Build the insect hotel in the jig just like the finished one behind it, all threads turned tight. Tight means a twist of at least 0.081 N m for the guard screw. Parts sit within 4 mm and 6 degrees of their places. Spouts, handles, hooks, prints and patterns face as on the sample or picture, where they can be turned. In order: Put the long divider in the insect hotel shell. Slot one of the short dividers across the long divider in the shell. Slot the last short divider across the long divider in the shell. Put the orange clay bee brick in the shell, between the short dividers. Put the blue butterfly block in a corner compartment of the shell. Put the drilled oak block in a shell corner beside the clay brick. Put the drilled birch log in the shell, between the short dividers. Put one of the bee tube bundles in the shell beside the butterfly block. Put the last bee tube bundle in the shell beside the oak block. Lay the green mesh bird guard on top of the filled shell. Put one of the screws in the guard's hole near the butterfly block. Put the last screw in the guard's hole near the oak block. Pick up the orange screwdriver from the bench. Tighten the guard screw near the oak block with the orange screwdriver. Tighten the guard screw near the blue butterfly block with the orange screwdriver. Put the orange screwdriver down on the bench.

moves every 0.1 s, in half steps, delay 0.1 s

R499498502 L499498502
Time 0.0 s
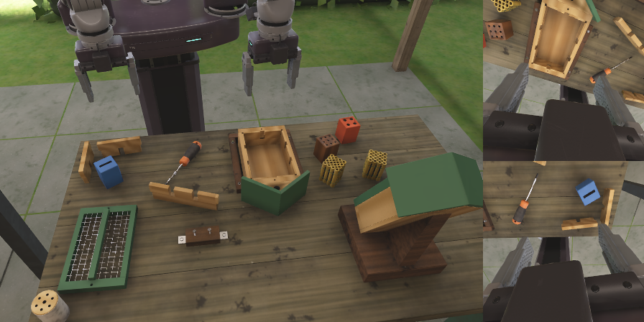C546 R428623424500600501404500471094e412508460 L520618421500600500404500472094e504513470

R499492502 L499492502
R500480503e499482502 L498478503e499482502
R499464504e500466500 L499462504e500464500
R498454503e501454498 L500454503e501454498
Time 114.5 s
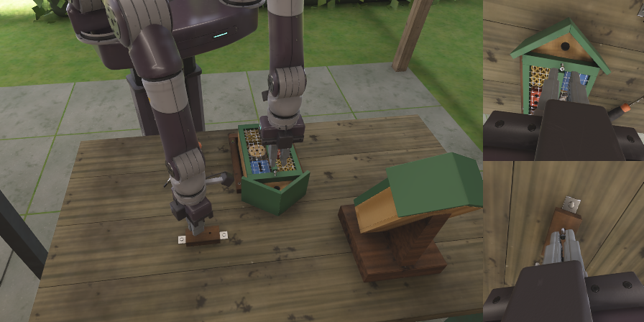C546 R475682371500600500440500580008e461557392 L526658402500600500401500488016e518538433

R499426502
R499424502
R499424502
R498430503
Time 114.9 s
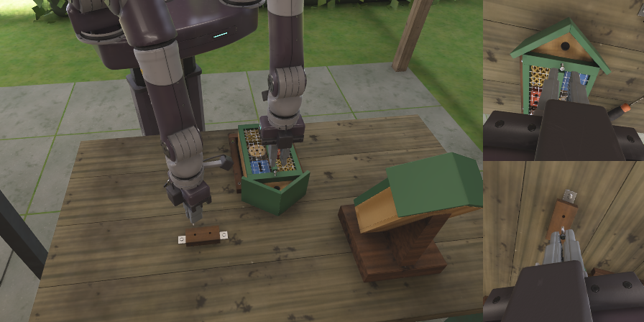C546 R475667371501600499440501580008e459544395 L525658402500600500401500488016e519538433

R498446503
R500466503
R500484503
hold
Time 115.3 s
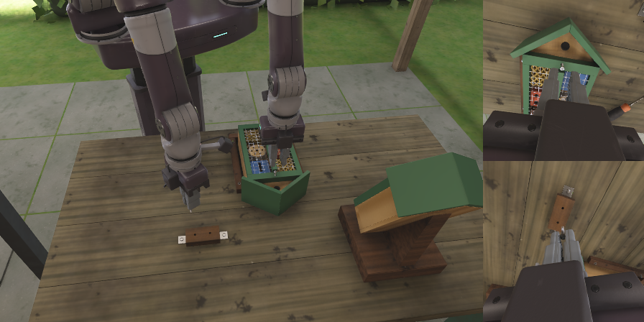C546 R475657371500600499440501580008e458537397 L525658402500600500401500488016e519538433

R499498502
hold
B499500500
B491501500
B476503500
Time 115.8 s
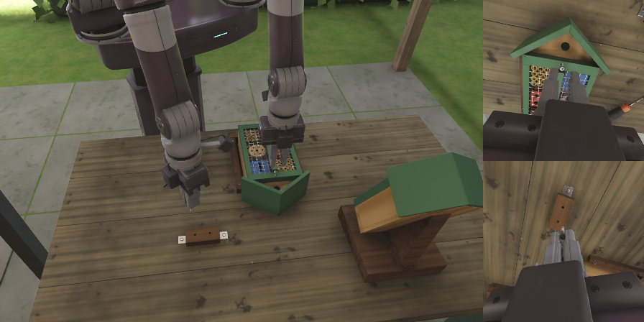C546 R475657371500600500440500580008e457537398 L525658402500600500401500488016e518538434

B460505500
B450507500
B448507501
B454506501
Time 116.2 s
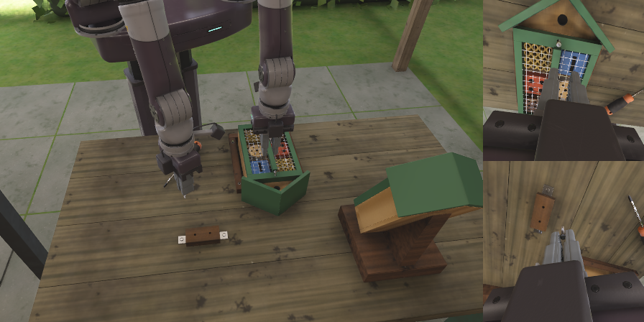C546 R468657387500600499440501580008e450536416 L518658418500600500401500488016e510537452

B466504500
B484502500
hold
hold
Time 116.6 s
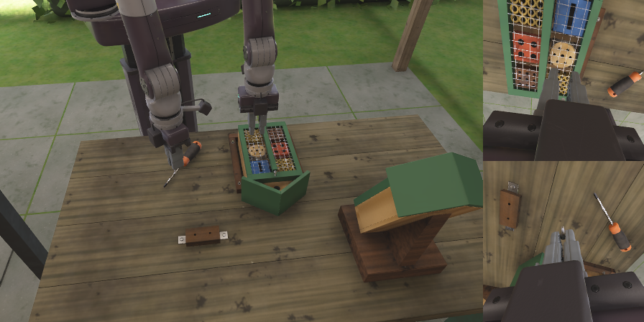C546 R463656399501600499440501580008e447537424 L514658430500600500401500488016e507538460

hold
hold
hold
hold
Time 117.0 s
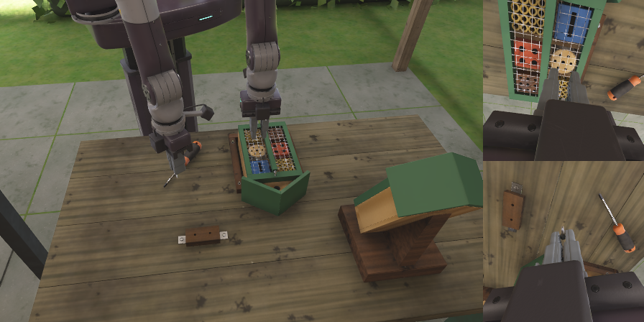C546 R464657397500600500440500580008e447537424 L514658428500600500401500488016e507538460

hold
hold
hold
hold
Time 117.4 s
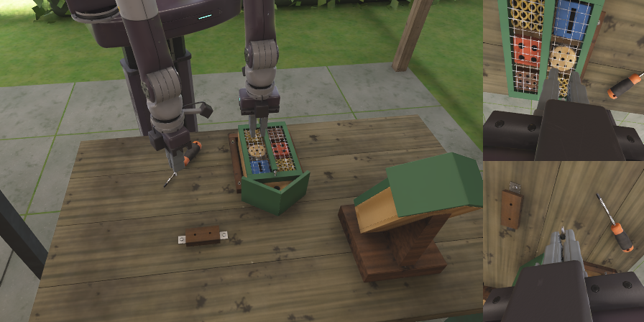C546 R464657397500600500440500580008e447537424 L514658428500600500401500488016e507538460

R508496513500496500500 L508496509
R520496527500488500500 L523496512
R538494546500478500500 L546496519
R555492563500470500500 L567494527
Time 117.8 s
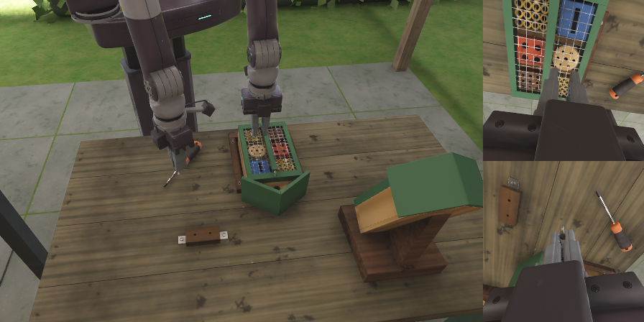C546 R467657401500600500435500576008e450536427 L517658430500600500401500488016e511537461

R567492574500464500500 L584492535
R569492581500462500500 L594492537
R571494585500460500500 L597494540
R571496582500460500500 L596496539
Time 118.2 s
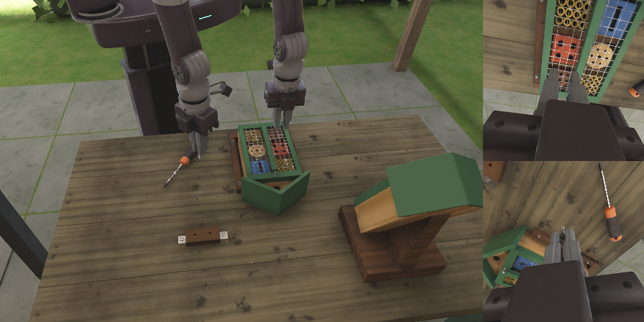C546 R481655416500600499418500557008e460535438 L535657436499600500401499488016e523537466

R571498582501460498500 L597500537
R571500582501460498500 L595504536
R571502582503460500500 L588506535
R571504582503460500500 L576504531
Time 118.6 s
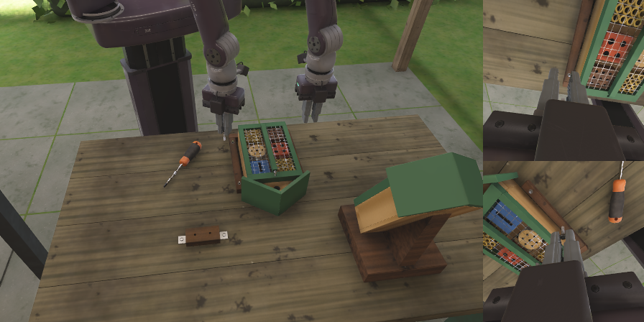C546 R496655433500600499405500531008e469536450 L556657444499600500401499488016e536539472

R571506582501462498500 L553502522
R569508581501462498500 L532500514
R565512578501462498500 L512498507
R556518569501466498500
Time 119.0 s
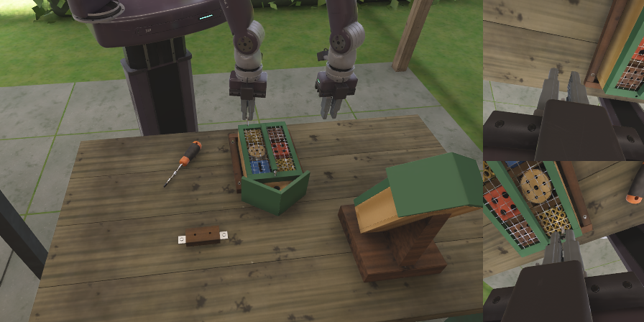C546 R511657450500600499400500504008e477541461 L566658448500600500401500488016e540541475

R540526547501476498500
R523530527501486498500
R507520510 L498498499
R500506503
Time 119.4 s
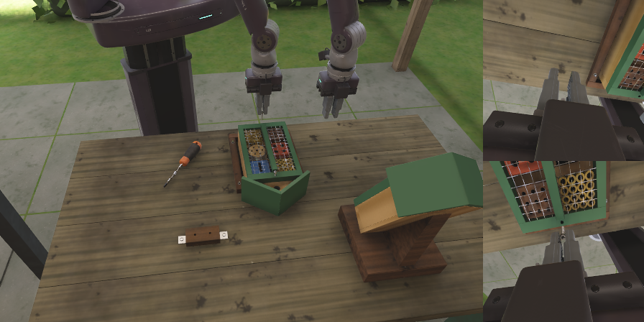C546 R519663458500600499401500488008e481547465 L566658448500600500401500488016e540541475

hold
hold
hold
hold
L494498501
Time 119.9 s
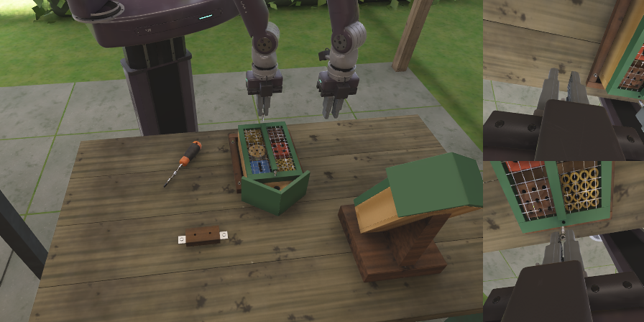C546 R519663458500600500401500488008e481547465 L566658448500600500401500488016e540541475

hold
hold
hold
R497502498
R495506496
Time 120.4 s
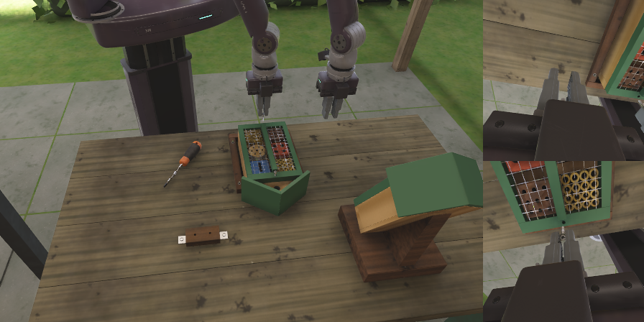C546 R519663458500600500401500488008e481548465 L566658448500600500401500488016e540541475

R495508496
R495508496
R497508498
R497508500
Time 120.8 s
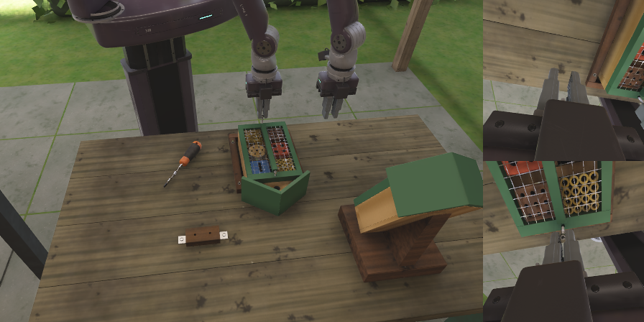C546 R518665457500600500401500488008e481549464 L566658448500600500401500488016e540541475

hold
hold
R497498500
hold
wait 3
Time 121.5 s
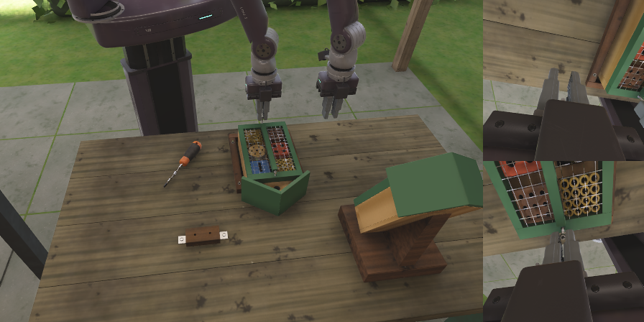C546 R518666457500600500401500488008e481550464 L566658448500600500401500488016e540541475

R494498501
hold
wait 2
R497506500
R499512502
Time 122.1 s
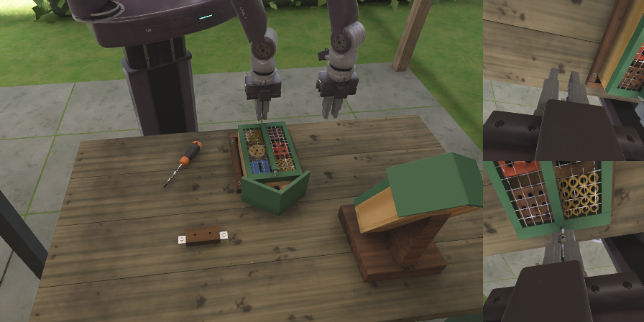C546 R518666457501600500401500488008e481550464 L566658448500600500401500488016e540541475

R499514502
R499512502
R497510500
R497508500
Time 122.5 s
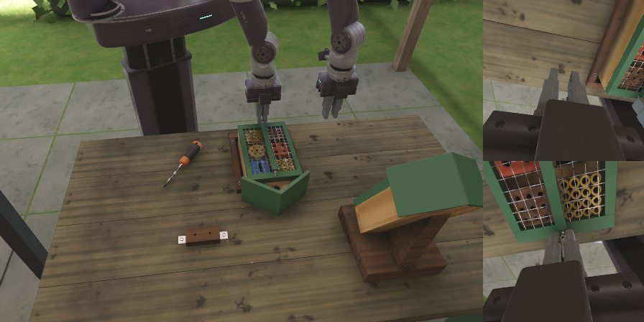C546 R518670457500600500401500488008e482553464 L566658448500600500401500488016e540541475

hold
R497504500
hold
hold
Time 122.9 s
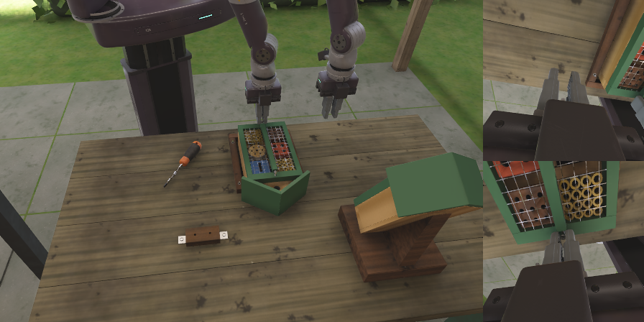C546 R518670457501600499401501488008e482553464 L566658448500600500401500488016e540541475

R496500502
R496498502
hold
R499498502 L497496500
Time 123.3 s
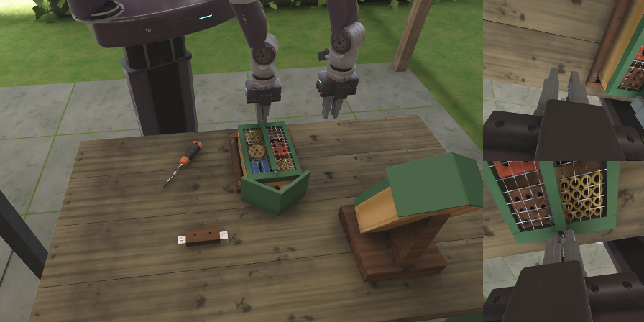C546 R518670457500600500401500488008e482553464 L566658448500600500401500488016e540541475

R499500502
R499504502
hold
hold
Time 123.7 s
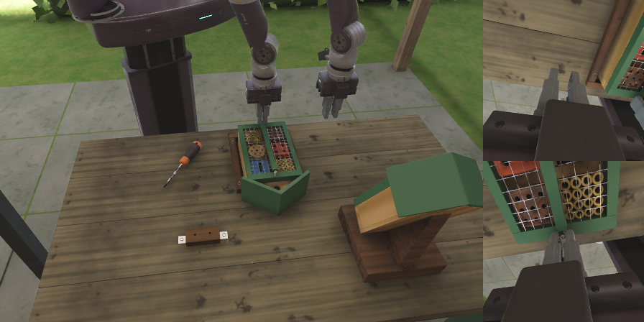C546 R519670457501600499401501488008e482553464 L566658448500600500401500488016e540541475

hold
R493484500502498501500
R490468497502492501503
R482468494501480498500
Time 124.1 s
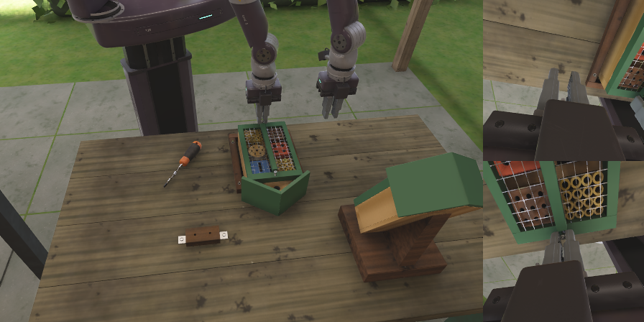C546 R518668457500600500401500487008e481550464 L566658448500600500401500488016e540541475

R470486490500468500505
R467494488500462500500
R467496488500460500505
R467496488500460500500
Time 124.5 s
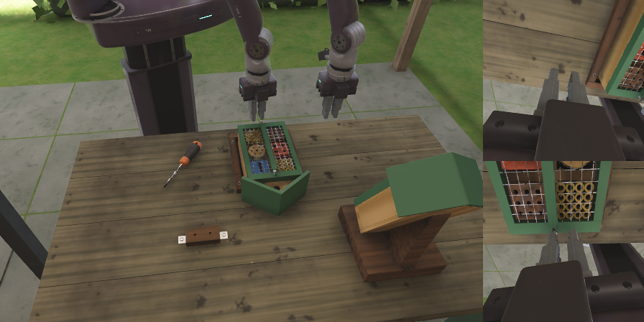C546 R513665455501600500407501464021e479546462 L566658448500600500401500488016e540541475

R467496488499462502505
R467496488499462502500
R467496488500462500504
R467496488500462500500
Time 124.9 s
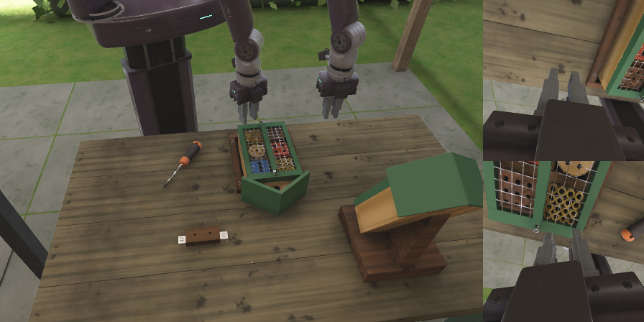C546 R507665453500600500418500442026e477545460 L566658448500600500401500488016e540541475

R467498488500462500504
R468498489498462499500
R466498489498460499504
R467496488500462500500
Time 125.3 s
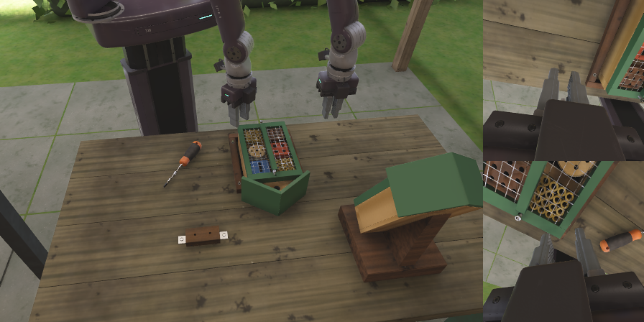C546 R500664450501600500440501420038e474542457 L566658448500600500401500488016e540541475

R467498488499462502503
R467498488499462502500
R467498488500462500500
R468498489500462500500
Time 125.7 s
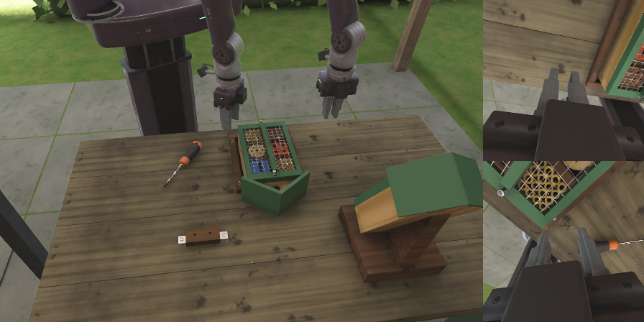C546 R494664447500600501465501406041e471540455 L566658448500600500401500488016e540541475

R467500488500460500505
R467500488498460499500
R467498488498462499500
R468500489499462502500
